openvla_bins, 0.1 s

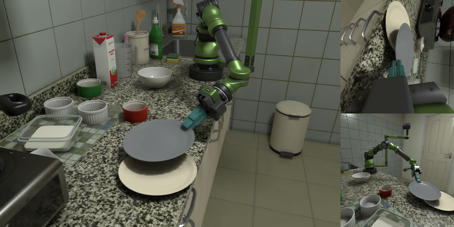R 52 35 844, -72 68 -16, -45 -63 -64, 2. Camera 476, 0 -90 -45

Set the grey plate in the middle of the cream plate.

124 133 118 128 115 120 0
